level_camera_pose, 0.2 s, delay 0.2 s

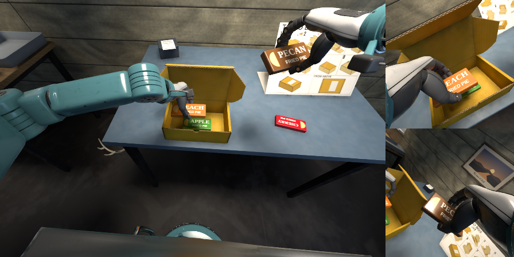R 226 191 352, -15 90 41, -32 -44 84, 51, tips 15 12 124, 21 78 125, 4 79 125. L -13 390 368, 34 94 -4, -8 -1 -100, 51, tips 15 -15 124, 21 -80 125, 4 -81 125. Base. Head 4 54. Camera 1323, 0 81 59, 100 0 0
R557548338485590541468456584051t500500500i500500500m500500500 L497598342534594496492499400051t500500500i500500500m500500500 B500500500 E500500

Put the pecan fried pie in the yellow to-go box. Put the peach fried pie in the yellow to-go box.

R557548338485590541468456584036t501517498i499490499m500495499 L504616348534594497492500400036t501484498i500510499m500507499 E501500
